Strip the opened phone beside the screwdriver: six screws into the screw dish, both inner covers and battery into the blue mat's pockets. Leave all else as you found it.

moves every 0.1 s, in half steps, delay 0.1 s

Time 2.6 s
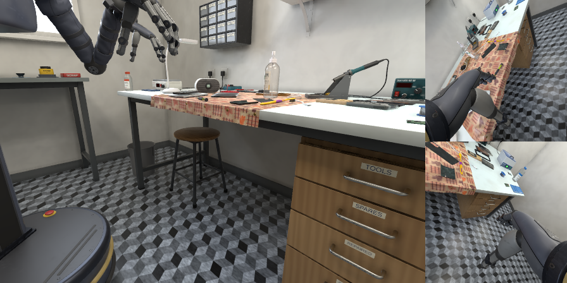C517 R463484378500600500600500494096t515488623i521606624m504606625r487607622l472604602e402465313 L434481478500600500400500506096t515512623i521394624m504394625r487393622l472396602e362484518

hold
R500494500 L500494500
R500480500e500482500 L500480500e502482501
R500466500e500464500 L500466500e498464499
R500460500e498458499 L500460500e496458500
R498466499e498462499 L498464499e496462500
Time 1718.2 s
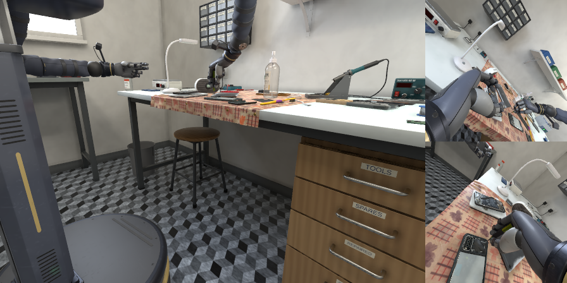C517 R501508501488598515439481577002t514538624i524556625m506555623r490542556l478542551e521416417 L414486527594500467467500406035t515478624i524428625m506428625r490460566l478461559e316483456

R501522498498484499500e493524507
R500520500498488499500
hold
hold
hold
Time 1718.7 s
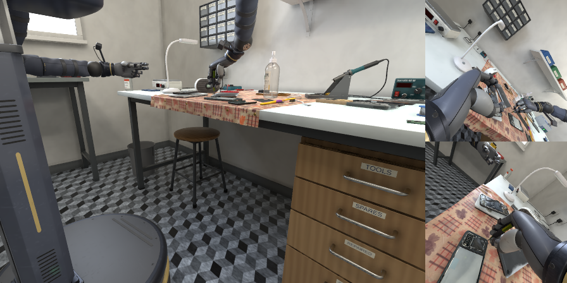C517 R501508501487598512430482569002t515538624i524556625m506555623r490542556l478542551e520419418 L414486527594500467467500406035t515478624i524428625m506428625r490460566l478461559e316483455

Rt501509497i499495498m500497499
Rt500499500i500499500m500499500
Rt500498500i500502500m500502500
Rt500498500i500503500m500503500
Rt500497500i500504500m500505500
Rt500493500i500508500m500508501r500499502l500499501
Rt500493500r500497503l501498505
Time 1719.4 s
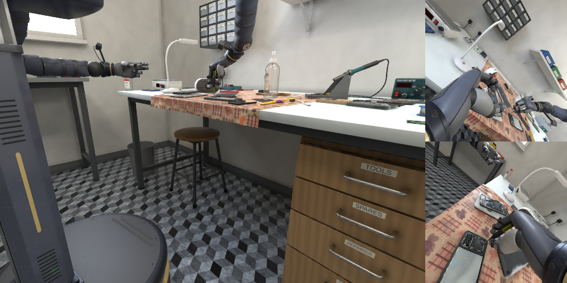C517 R501508501487598513430482569011t515534624i524560625m506559624r490542556l478542551e520419419 L414486527594500467467500406035t515478624i524428625m506428625r490460566l478461559e316483455

Ri499504500r500499506l500499503
Rm501502501r500499504l501499505
Rr500500503l501499504
R500522496497510501500r500500502
R499522494497528501500r500500502l500499502
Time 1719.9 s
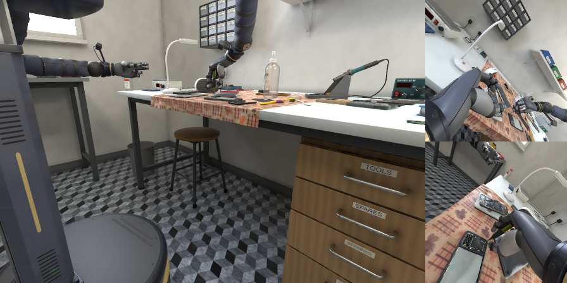C517 R501508502487598513430482569022t514528624i524565625m506565625r490540562l479539558e520419419 L414486527594500467467500406035t515478624i524428625m506428625r490460566l478461559e316483455

R499520494498548499500r500500502
R497520493498568499500r500500502l500500501
R494522494500580500500r500500502
R496520495500582500500
R496520495497582501500
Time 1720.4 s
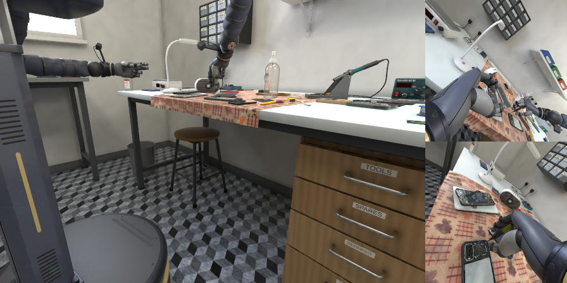C517 R500508501495598519479481596023t514528624i524565625m507565625r490540566l479539559e523414412 L414486527594500467467500406035t515478624i524428625m506428625r490460566l478461559e316483455

R498520496497584501500e495534508
R496520495497584501500
R496522495497582501500
R495522497497582501500e468546550
R497520498497584501500e457544563
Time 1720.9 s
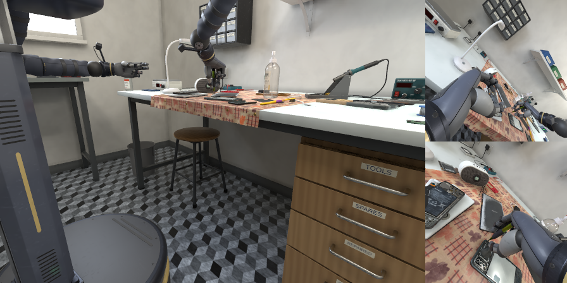C517 R500508501509598517553481582023t514528624i524565625m507565625r490540566l479539559e521420415 L414486527594500467467500406035t515478624i524428625m506428625r490460566l478461559e316483455

R497520501497584501500e451544566
R497520501497582501500e444548564
R497520501497574501500e444544557
R498520499496560502500e452536545
R499520497496540502500e467524529
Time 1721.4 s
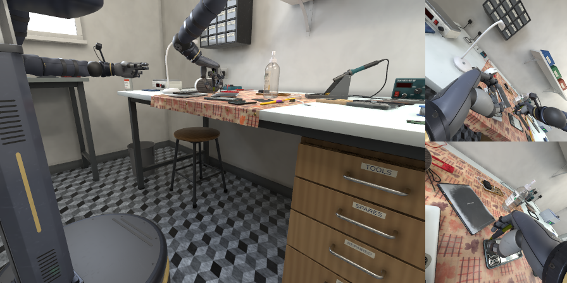C517 R499508502518598507595481525023t514528624i524565625m507565625r490540566l479539559e509430431 L414486527594500467467500406035t515478624i524428625m506428625r490460566l478461559e316483455

hold
R500520496497504501500
hold
hold
hold
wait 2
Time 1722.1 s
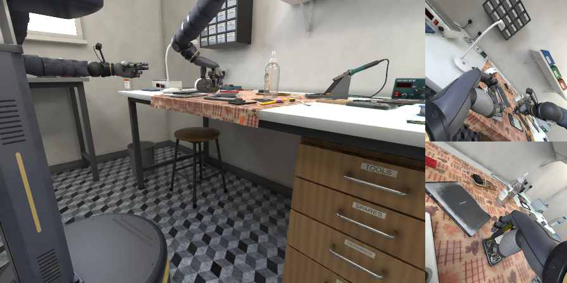C517 R499508502518598504597481513023t514528624i524565625m507565625r490540566l479539559e505432435 L414486527594500467467500406035t515478624i524428625m506428625r490460566l478461559e316483455

Rt501504500i500495500m500495500
hold
Rt500504500i500495500m500495500
Rt500503501i500495500m500494500
Rt500503500i500495500
Rt500504500i500499500
